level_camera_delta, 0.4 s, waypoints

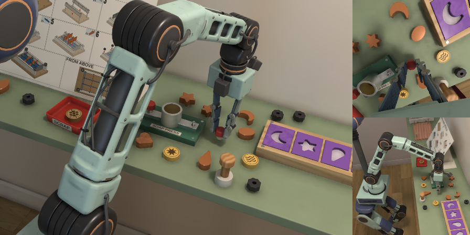R 189 810 986, 0 100 0, 81 0 -58, 27. Camera 1794, 6 62 78, 100 -9 0

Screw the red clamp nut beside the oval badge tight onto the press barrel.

R488449507500427500473
